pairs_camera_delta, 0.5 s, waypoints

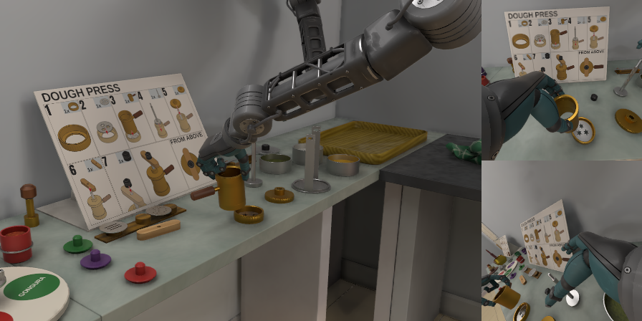R 61 -121 1409, -35 65 -67, -92 -11 38, 96, tips 15 -12 123, 23 106 124, 6 106 125, -10 40 66. L -24 27 1115, 21 71 67, 91 12 -41, 56, tips 15 -11 124, 23 -83 125, 6 -83 126, -10 -42 57. Base. Camera 1215, 1 -96 -28

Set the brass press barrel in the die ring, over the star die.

R: position x=+0 y=+0 z=+0 thumb thumb_x=+0 thumb_y=+0 thumb_z=+0 index index_x=+0 index_y=+0 index_z=+0 middle middle_x=+0 middle_y=+0 middle_z=+0 ring ring_x=+0 ring_y=+0 ring_z=+0 | L: position x=+40 y=-7 z=+32 rotation rx=+0.5 ry=+12.9 rz=+4.1 grip=-15 thumb thumb_x=+4 thumb_y=-38 thumb_z=-10 index index_x=-1 index_y=+19 index_z=-3 middle middle_x=+0 middle_y=+21 middle_z=-6 ring ring_x=+0 ring_y=+0 ring_z=+0 | base forward=+0 left=+0 turn_left=+0.0
